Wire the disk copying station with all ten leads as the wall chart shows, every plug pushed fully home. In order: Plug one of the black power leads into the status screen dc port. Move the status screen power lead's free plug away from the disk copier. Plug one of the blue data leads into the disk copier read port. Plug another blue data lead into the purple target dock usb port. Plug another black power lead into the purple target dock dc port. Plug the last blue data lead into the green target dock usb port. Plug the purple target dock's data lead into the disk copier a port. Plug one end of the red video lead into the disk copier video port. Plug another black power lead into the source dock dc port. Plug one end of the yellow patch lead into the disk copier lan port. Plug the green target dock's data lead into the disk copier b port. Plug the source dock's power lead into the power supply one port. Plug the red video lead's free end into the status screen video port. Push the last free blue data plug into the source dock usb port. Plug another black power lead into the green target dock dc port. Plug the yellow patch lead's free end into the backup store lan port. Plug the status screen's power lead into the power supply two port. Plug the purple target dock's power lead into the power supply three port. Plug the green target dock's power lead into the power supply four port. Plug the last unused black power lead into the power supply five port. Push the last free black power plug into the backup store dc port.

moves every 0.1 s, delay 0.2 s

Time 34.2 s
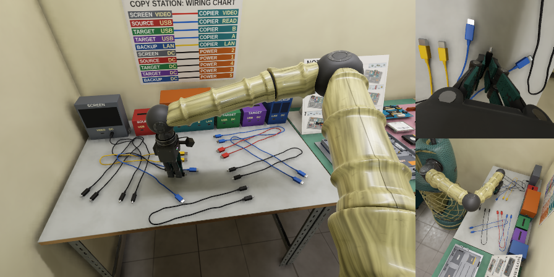C540 R470643373507600499491500400011e581552376 E482540

hold
R500501500500500500500
hold
hold
R500502500
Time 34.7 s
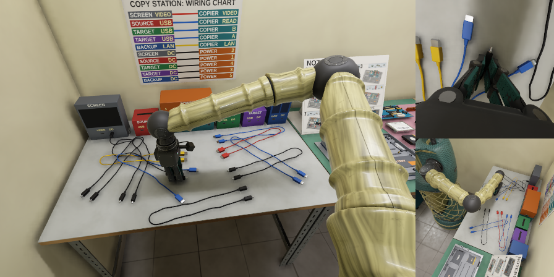C540 R470647373507600499493500400011e581555377 E482540

R500503499
hold
R500501500
hold
hold
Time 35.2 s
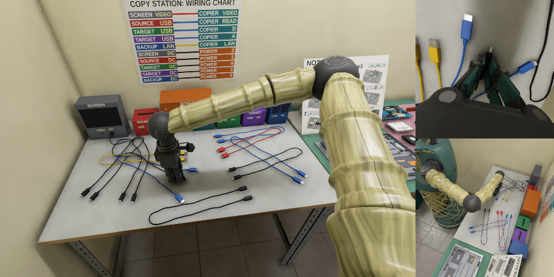C540 R470648372507600499493500400011e581555377 E482540

R500500500500500500513
hold
hold
hold
R499499499
R499494499
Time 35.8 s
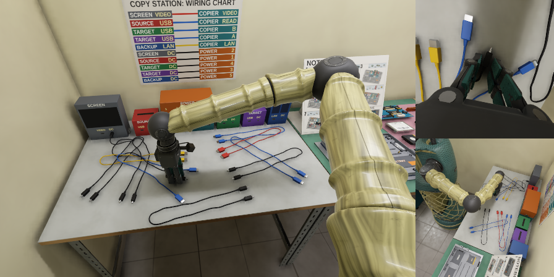C540 R470648373507600499493500400024e581556377 E482540

R500487500
R500474500e504489497
R500464500e506483495
R503460503500502500500e508482494
R508461507500504499528e511483493
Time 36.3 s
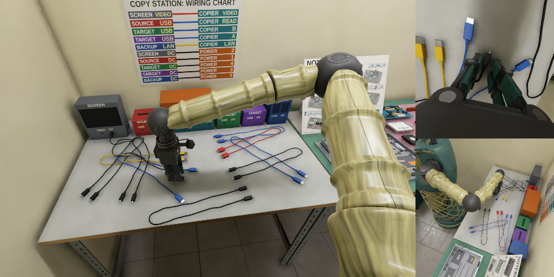C540 R470643372507600499493500400024e582553376 E482540

R513470512500506498500
R517481516500508498500
R519492517500509499500
R518497517500508499500
R514499513499506499500e511503497
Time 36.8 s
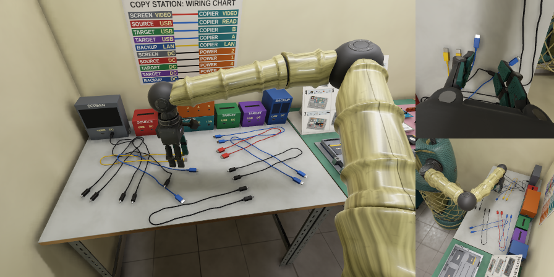C540 R475626377509600499484500401052e588545372 E482540

R509499509500505499500e507503498
R505500504
hold
hold
hold
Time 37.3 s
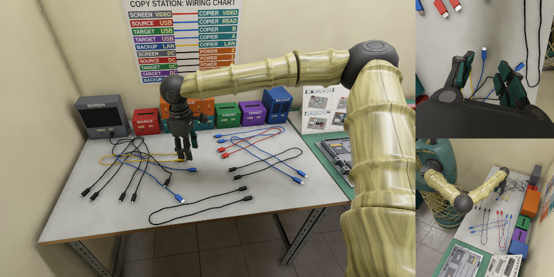C540 R482624384510599497474500403052e594545370 E482540

R498506500500499500481
R497513501
R494524501500498499500
R492533502500497499500e489515508
R492536502500497500500e490519508
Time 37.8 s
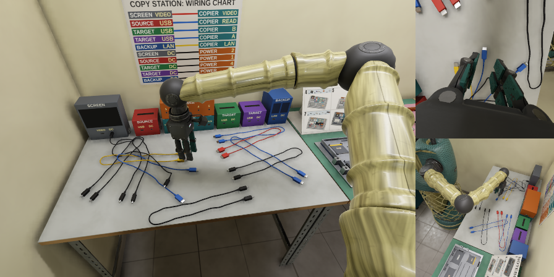C540 R481628384510599497475500403033e593546371 E482540

R494534502500497500500e491518507
R496528501e494514505
R498521500
R499514499
R500508499500500501500
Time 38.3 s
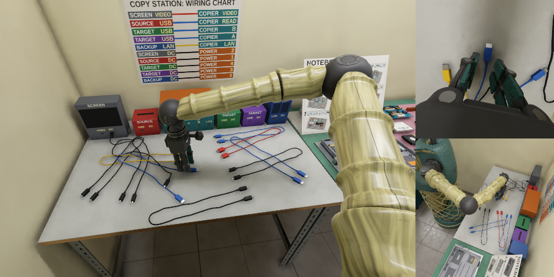C540 R478646385511599498479500402033e587554375 E482540

R499503500
hold
hold
R499502500500500499490
R499502500500500500490
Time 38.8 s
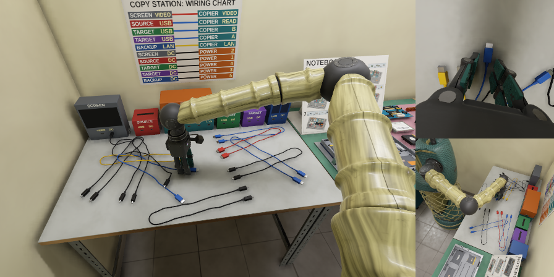C540 R478648385510599498479500402033e587556375 E482540

R499502500500500500490
R501502500500500500489
hold
hold
R500498500
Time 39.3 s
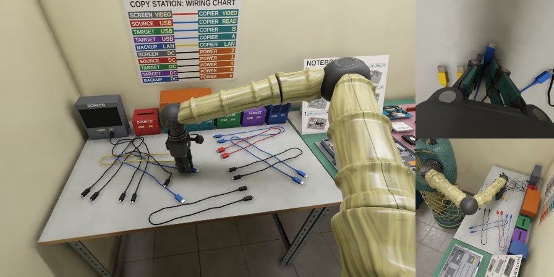C540 R478648385510599497479500402015e587556375 E482540

R500492500500500499496
R500483500500502499500e503492498
R499474500500506500500e504490497
R499475501500511500500e503490497
R499483503500516500500e501492498
R499492504500522500500e500496499
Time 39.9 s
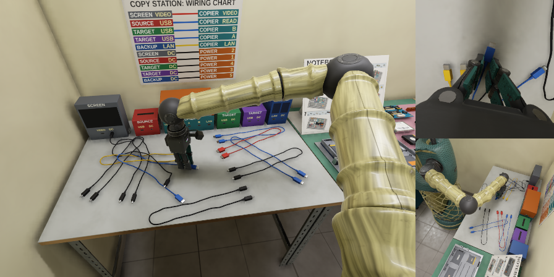C540 R478642385510599497476500403015e588553374 E482540

R499497505500528500500e499499500
R498500506500535500500e499500500
R498500507500540500500e500497499
R498500507500544499500e501497499
R498499508500546500500e501498499
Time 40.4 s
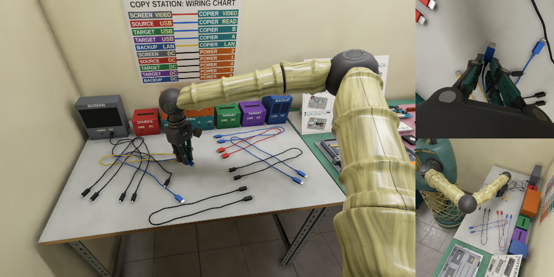C540 R477637387508599493435500424015e588551374 E482540

R497500508501547500500e503496498
R497500509501547500500e504497498
R497499509500548500500e503496498
R498499508500548500500e505494497
R498500508500548500500e504493497
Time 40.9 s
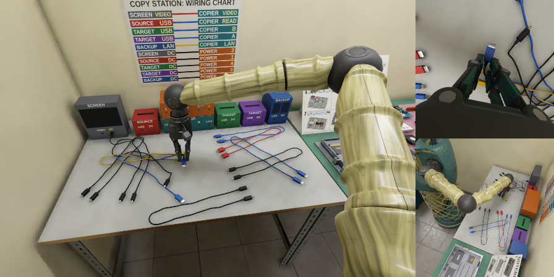C540 R476637392501599489400501498015e589549373 E482540

R498500508500548500500e504493497
R497499509500548500500e503492497
R497499509500548500500e501490497
R497500509500547500500e499489497
R497500509500547500500e498488497
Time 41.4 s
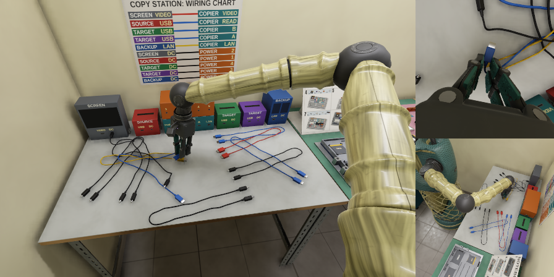C540 R475637396492599492436501577015e591545371 E482540

R498499510500548500500e496487497
R497499512501548500500e493486498
R496499516501548500500e489486499
R495500519500548500500e485486500
R495500522500547501500e482488501
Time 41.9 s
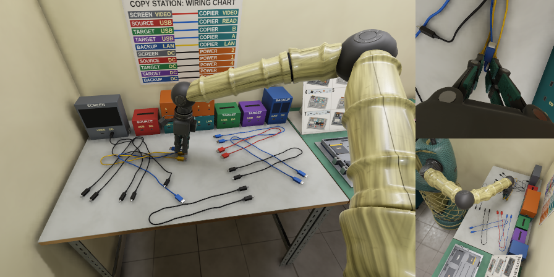C540 R473637402488599501519501598015e589539370 E482540

R494500523501544500500e480488501
R494501523501540500500e478491502
R494504522501535500500e478494503
R495506520501529500500e481497503
R496507516501523500500e483499503
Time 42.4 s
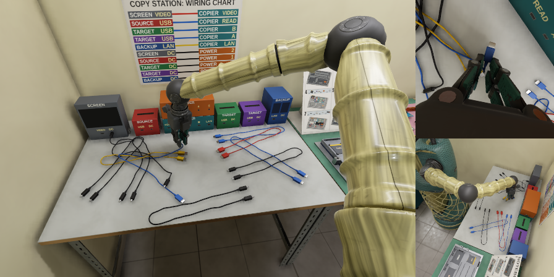C540 R470638414493599510585501552015e579533371 E482540

R498506512500517500500
R498504507500511500500
R498503504501506500500
hold
hold
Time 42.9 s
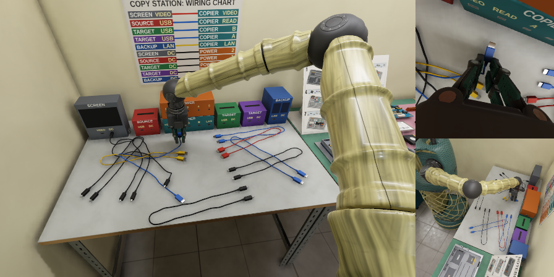C540 R469641421497599512599501516015e571532372 E482540

R501500499
hold
hold
R499499503500500500490
R498499508
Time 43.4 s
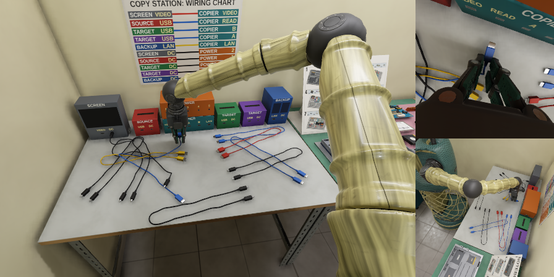C540 R468641422497599513599501514015e570532372 E482540

R497500513
R497500518500501500500e495508504
R498500517
R499500514
R498499510
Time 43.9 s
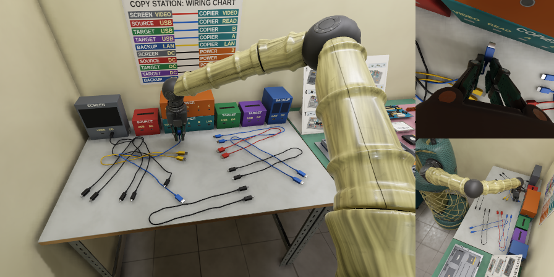C540 R467641427497599512599501513015e569534373 E482540

R498499508
R499500506501500500500
R499500505
R499500505
hold
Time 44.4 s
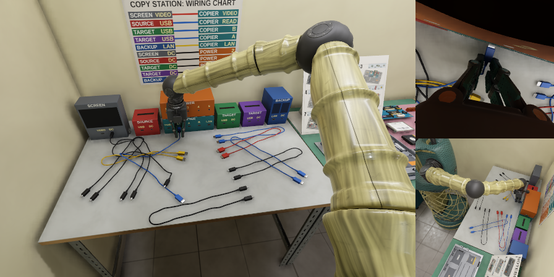C540 R467642432497599512599501513015e567536374 E482540

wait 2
R500500505
R499500506
R499500508
R499500510503500501500
R499500509
